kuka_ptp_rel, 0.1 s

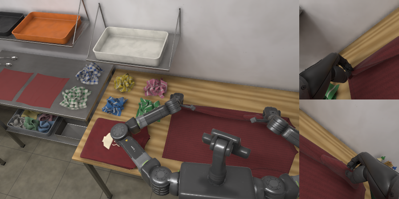R joints 87 70 -62 129 -133 79 -116, 533 -290 81, 23 -3 -97, 97 -12 23, 0, tips 17 44 122, 21 59 125, 4 58 124, -12 54 121, -28 56 109. L joints 96 48 -76 110 47 -71 59, 618 178 56, 20 -2 -98, -98 9 -20, 0, tips 12 -49 120, 21 -55 126, 4 -58 126, -12 -49 122, -28 -51 109. Torso joints 130. Base. Camera -319 108 1293, 61 16 -78, 14 -99 -10

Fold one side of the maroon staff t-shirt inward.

R: PTP_REL {A1 -1.66, A2 1.20, A3 -0.63, A4 1.77, A5 -2.86, A6 -1.28, A7 1.55}
L: PTP_REL {A1 -1.03, A2 0.67, A3 -0.18, A4 1.27, A5 -2.07, A6 0.69, A7 1.24}
